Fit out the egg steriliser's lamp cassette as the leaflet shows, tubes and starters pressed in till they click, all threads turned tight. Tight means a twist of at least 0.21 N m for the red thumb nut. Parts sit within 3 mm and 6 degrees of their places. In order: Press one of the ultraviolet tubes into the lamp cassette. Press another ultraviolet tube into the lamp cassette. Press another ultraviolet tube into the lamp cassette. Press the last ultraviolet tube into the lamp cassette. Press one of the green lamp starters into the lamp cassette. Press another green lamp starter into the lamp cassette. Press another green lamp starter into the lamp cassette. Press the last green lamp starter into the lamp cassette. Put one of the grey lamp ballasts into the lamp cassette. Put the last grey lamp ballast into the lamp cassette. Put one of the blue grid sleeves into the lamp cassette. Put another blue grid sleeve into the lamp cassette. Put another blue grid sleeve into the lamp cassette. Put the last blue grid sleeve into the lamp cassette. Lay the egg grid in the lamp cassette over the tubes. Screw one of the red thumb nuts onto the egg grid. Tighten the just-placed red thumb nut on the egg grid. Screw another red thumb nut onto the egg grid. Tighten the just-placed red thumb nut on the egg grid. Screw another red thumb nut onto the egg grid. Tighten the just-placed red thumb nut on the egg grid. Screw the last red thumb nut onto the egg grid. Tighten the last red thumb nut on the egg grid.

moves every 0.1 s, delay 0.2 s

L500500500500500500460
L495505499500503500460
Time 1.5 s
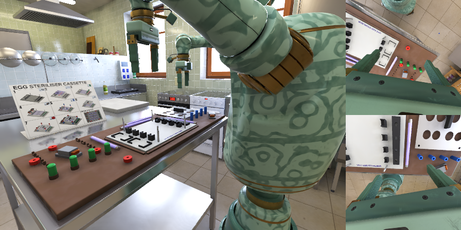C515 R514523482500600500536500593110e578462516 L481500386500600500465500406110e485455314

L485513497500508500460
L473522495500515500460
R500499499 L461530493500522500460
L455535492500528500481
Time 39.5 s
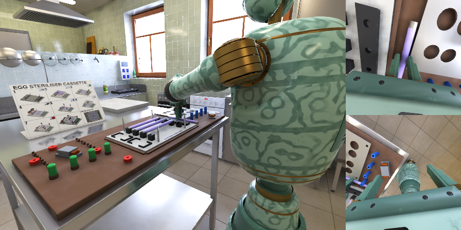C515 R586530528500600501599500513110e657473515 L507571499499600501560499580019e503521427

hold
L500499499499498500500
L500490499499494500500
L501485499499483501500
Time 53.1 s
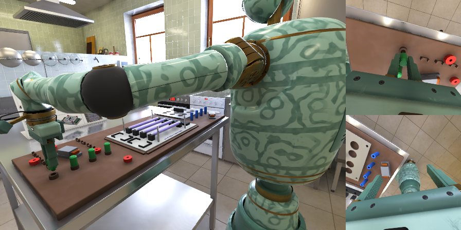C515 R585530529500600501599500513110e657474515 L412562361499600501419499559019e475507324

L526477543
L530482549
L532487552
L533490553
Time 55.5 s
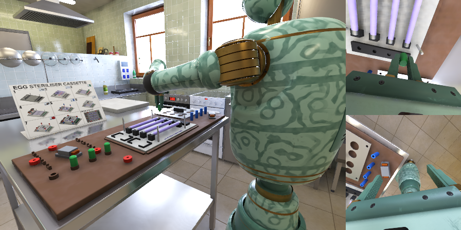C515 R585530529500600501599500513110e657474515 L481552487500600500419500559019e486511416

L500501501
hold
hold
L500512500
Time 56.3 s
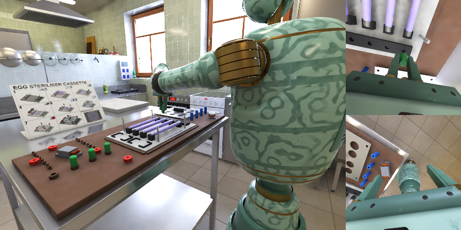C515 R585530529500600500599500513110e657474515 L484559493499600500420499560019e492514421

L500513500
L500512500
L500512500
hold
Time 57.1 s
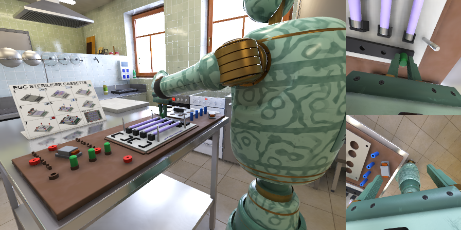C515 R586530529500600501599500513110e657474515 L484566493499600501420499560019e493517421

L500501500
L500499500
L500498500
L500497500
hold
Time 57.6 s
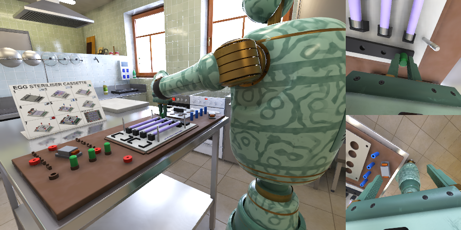C515 R585530529500600500599500513110e657474515 L484566493499600501420499560019e492517421

hold
L500497500500500500515
L500496500
L500495500
L500494499
L499485498
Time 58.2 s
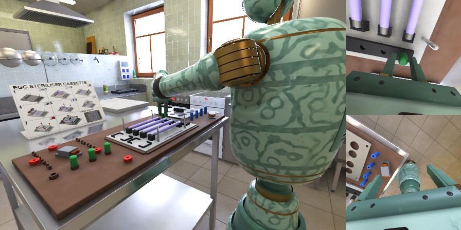C515 R585530529500600500599500513110e657474515 L484565493499600501420499560034e492517421

L498476496
L492474485
L485478473
L475483459
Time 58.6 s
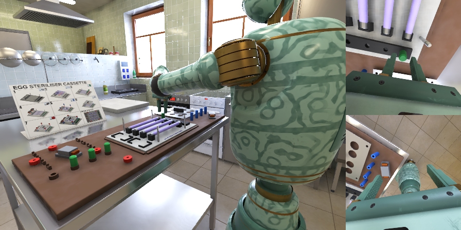C515 R585530529500600500599500513110e657474515 L483558491499600501420499560034e491514420

L469488448
L467493442
L467495441
L467497441e475502445
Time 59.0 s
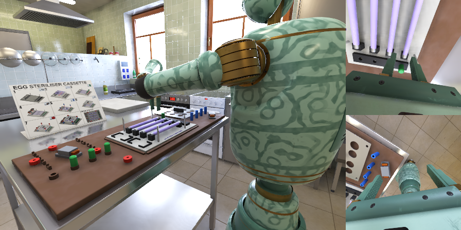C515 R585530529500600500599500513110e657474515 L473551473499600501420498560034e478513406

L466498441e480502445
L466499441e485501445
L466500441e489500446
L466501441e493499447
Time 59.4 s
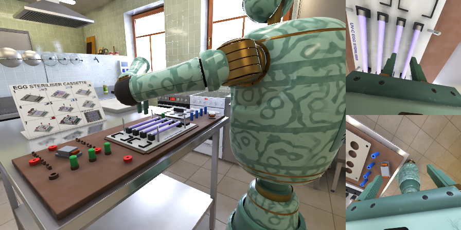C515 R585530529500600500599500513110e657474515 L461550449499600501420498560034e468514382

L466502441e497498448
L466502442499500499500e501497450
L466502442e504497452
L467503442
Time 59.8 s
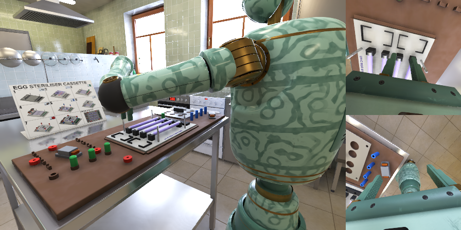C515 R585530529500600500599500513110e657474515 L448550424499600501420499560034e466514359

L467503442
L467503442
L467504443
L467504444
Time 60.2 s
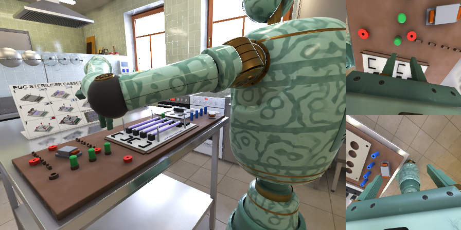C515 R585530529500600500599500513110e657474515 L435552400500600501420499560034e469512340

L469504447
L475504457
L483503470
L492501485
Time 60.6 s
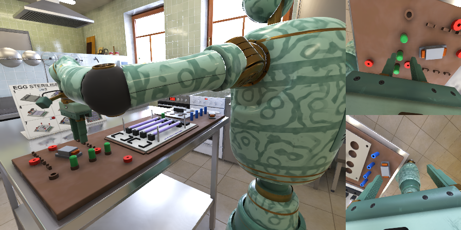C515 R585530529500600500599500513110e657474515 L422554375500600501420500560034e474507326

L498500495
hold
hold
hold
hold
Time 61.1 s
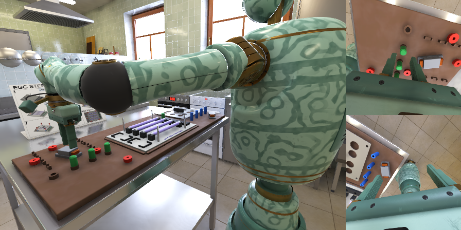C515 R585530529500600500599500513110e657474515 L420554371500600500420500560034e474506324

L500500501
hold
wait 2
L501508499500500500506
L501517500
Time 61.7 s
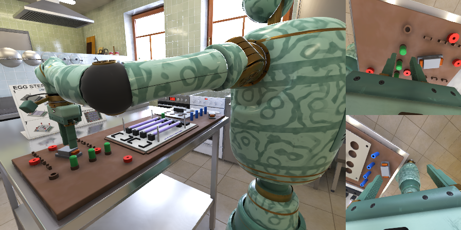C515 R585530529500600500599500513110e657474515 L420554371500600500420500560034e474506325

L501524500
L501527500
L501523500
L500517500
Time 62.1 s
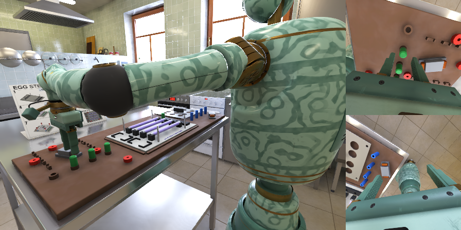C515 R585530529500600500599500513110e657474515 L420560372500600500420500560040e475508324

L500509500
hold
hold
hold
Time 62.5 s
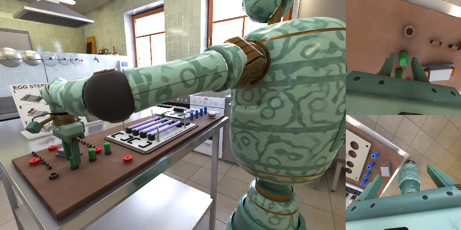C515 R585530529500600500599500513110e657474515 L420568372500600500420500560040e475510325

hold
L500499499500500500460
hold
hold
hold
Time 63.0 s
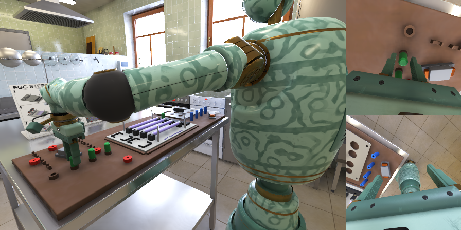C515 R585530529500600500599500513110e657474515 L420568371500600500420500560020e475510325

L501498500
L502488501
L504477503
L509471509
L517471516
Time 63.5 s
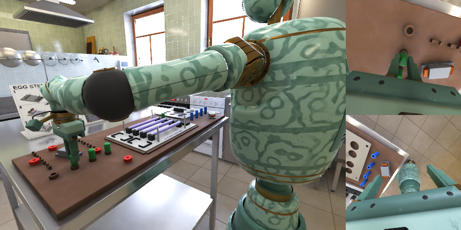C515 R585530529500600500599500513110e657474515 L420565372500600500420500560019e475509324

L526474525
L534478532
L540483538
L544487542
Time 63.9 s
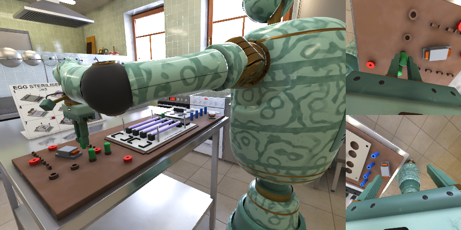C515 R585530529500600501599500513110e657474515 L428554380499600500420499560019e474506324

L545491543
L545493543
L545495543
L546497543
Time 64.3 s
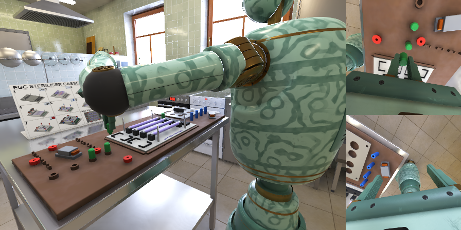C515 R585530529500600501599500513110e657474516 L445549398499600500420499560019e472508331

L546498543
L545499543
L545500543
L545501543
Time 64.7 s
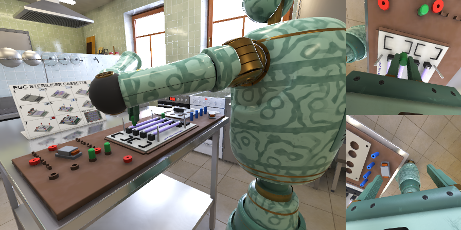C515 R585530529500600501599500513110e657474515 L463548416499600500420500560019e467511345

L545501542e501505551
L545502542e505505552
L544503542e509504553
L545503543e513502553
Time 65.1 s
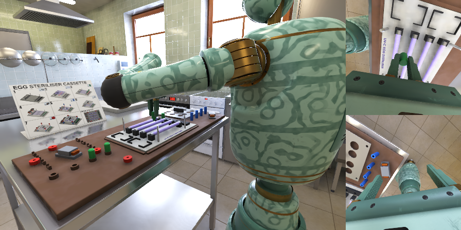C515 R585530529500600501599500513110e657474515 L480549435500600500420500560019e465512365

L545504542e517503553
L544505542e521503552
L542506541e524504548
L540506538e526504544
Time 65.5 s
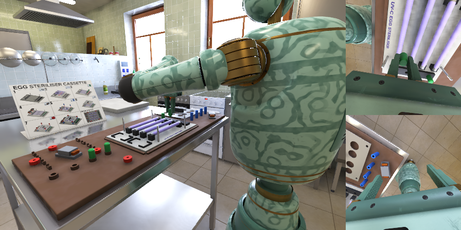C515 R585530529500600501599500513110e657473515 L498550453500600500420500560019e469513387

L532505530e523504533
L522504520e517504522
L511502510e509503511
Le503502504
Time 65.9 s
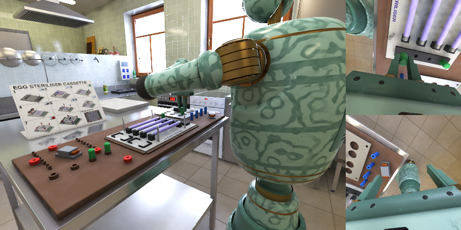C515 R586530529500600501599500513110e657473515 L512553469499600500420500560019e479514406

hold
hold
hold
hold
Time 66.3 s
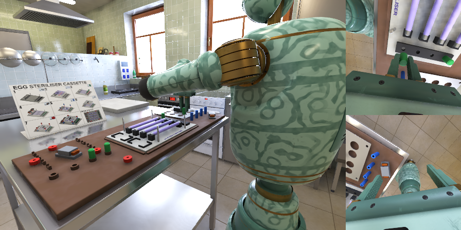C515 R585530529500600501599500513110e657474515 L514553470500600500420500560019e481515409

hold
L499499499
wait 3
L501512500
L501523499
